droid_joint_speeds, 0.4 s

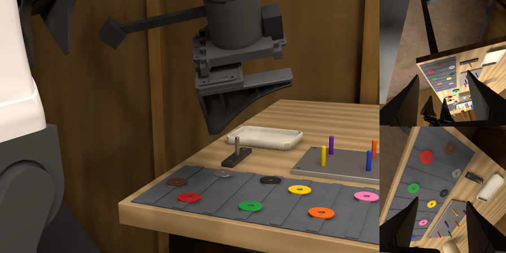R joints 23 -3 119 38 82 56, 348 -113 129, 36 30 -88, 43 79 44, 75. L joints 45 -37 127 57 92 -14, 214 166 182, 40 -37 -84, 82 54 16, 75. Camera 53 -624 249, 45 86 -24, 88 -47 -3

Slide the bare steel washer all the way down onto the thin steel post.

[0.30, 0.39, -0.21, -0.33, 0.27, -0.87, 0.00, 0.00, 0.00, 0.00, 0.00, 0.00, 0.00, 0.00]
